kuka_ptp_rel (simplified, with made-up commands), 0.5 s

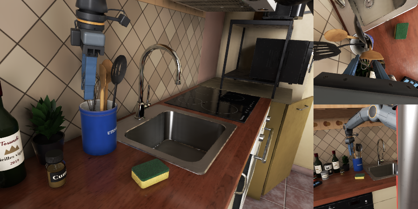R joints -51 52 46 -6 73 -34, 585 624 367, 18 6 -98, -98 6 -17, 51. Torso joints 609. Camera 7 725 527, 82 -46 -32, -47 -88 6

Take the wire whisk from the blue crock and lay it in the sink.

PTP_REL {A1 -3.66, A2 2.62, A3 -9.96, A4 -7.59, A5 9.50, A6 3.69}
GRIP(40.6)
